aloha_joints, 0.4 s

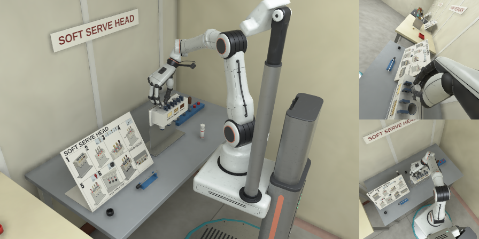R joints 31 13 102 13 90 -139, 528 -120 296, 1 3 -100, 37 93 3, 16, tips 22 47 176, 34 84 178, 9 84 177, -14 61 80, -31 59 73. Torso joints 528. Base. Camera -278 1129 1128, 41 -74 -53, -87 -50 1
[0.536, 0.230, 1.784, 0.222, 1.576, -2.432, 0.12, 0.022, 0.047, 0.176, 0.034, 0.084, 0.178, 0.009, 0.084, 0.177, -0.014, 0.061, 0.080, -0.031, 0.059, 0.073, 0.528, 0.000, 0.000, 0.000]

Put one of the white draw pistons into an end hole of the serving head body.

[0.536, 0.230, 1.784, 0.223, 1.576, -2.433, 0.21, 0.022, 0.039, 0.176, 0.034, 0.093, 0.178, 0.009, 0.092, 0.177, -0.014, 0.060, 0.082, -0.031, 0.058, 0.075, 0.528, 0.000, 0.000, 0.000]
